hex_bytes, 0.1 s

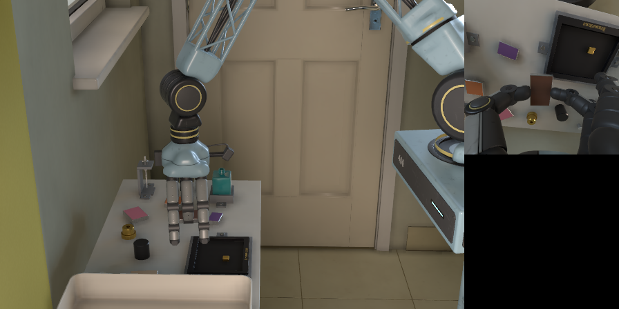R -105 736 1345, 0 100 -3, 9 -3 -100, 33, tips 0 -31 158, 30 106 171, 0 25 161, -30 106 171. Camera 796, 0 40 91, 100 1 0

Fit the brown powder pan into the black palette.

82C8497FB80A80D645E13800800800800800800800800800800800800
